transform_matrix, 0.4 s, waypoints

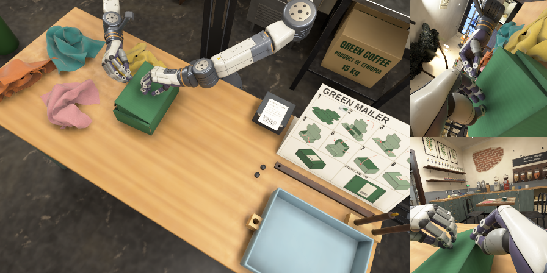R 522 -296 132, 59 63 -51, 80 -35 49, 0, tips 14 51 121, 23 49 125, 3 50 124, -12 51 122, -27 53 109. L 554 -213 109, 27 -50 -82, 30 85 -42, 9, tips 14 -35 124, 21 -57 126, 4 -60 126, -12 -60 122, -28 -62 109. Base. Camera 1080 -25 884, -43 2 -90, -10 99 7
right matrix: -0.130 0.799 0.587 0.522 0.693 -0.350 0.630 -0.296 0.709 0.489 -0.508 0.132; gripper: 0.000; thumb: 0.014 0.051 0.121; index: 0.023 0.049 0.125; middle: 0.003 0.050 0.124; ring: -0.012 0.051 0.122; little: -0.027 0.053 0.109
left matrix: -0.914 0.304 0.268 0.554 0.137 0.855 -0.501 -0.213 -0.381 -0.421 -0.823 0.109; gripper: 0.009; thumb: 0.014 -0.035 0.124; index: 0.021 -0.057 0.126; middle: 0.004 -0.060 0.126; ring: -0.012 -0.060 0.122; little: -0.028 -0.062 0.109
base: 0.000 0.000 0.000

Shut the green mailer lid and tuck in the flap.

right matrix: -0.112 0.807 0.580 0.520 0.751 -0.313 0.581 -0.306 0.651 0.501 -0.571 0.127; gripper: 0.001; thumb: 0.014 0.046 0.121; index: 0.022 0.048 0.125; middle: 0.003 0.049 0.125; little: -0.027 0.054 0.109
left matrix: -0.907 0.311 0.284 0.556 0.159 0.877 -0.454 -0.208 -0.390 -0.367 -0.844 0.107; gripper: 0.029; thumb: 0.014 -0.025 0.124; index: 0.021 -0.072 0.125; middle: 0.004 -0.068 0.125; ring: -0.012 -0.068 0.122; little: -0.028 -0.070 0.109
